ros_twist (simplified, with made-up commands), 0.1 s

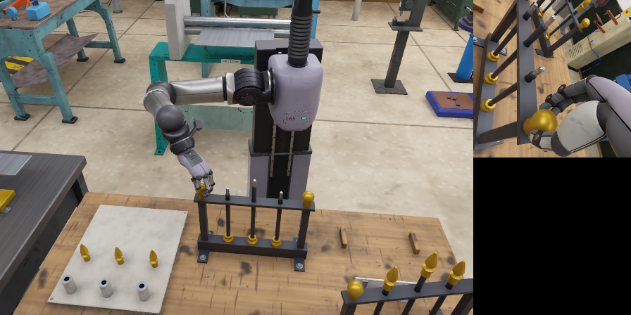R 436 -314 228, 0 0 -100, 77 63 0, 24, tips 12 18 104, 20 53 105, 5 56 105, -8 37 47. Base. Camera 1178 -276 906, -79 6 -61, 7 100 0

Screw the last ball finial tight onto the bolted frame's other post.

twist: {linear: {x: 0.000, y: 0.000, z: 0.000}, angular: {x: 0.00, y: 0.00, z: 0.00}}
gripper: {position: 0.029}
thumb: {thumb_x: -0.001, thumb_y: -0.015, thumb_z: 0.001}
index: {index_x: 0.002, index_y: 0.019, index_z: 0.002}
middle: {middle_x: 0.000, middle_y: 0.019, middle_z: 0.003}
ring: {ring_x: 0.000, ring_y: 0.000, ring_z: 0.000}
cmd_vel: {linear: {x: 0.000, y: 0.000}, angular: {z: 0.00}}
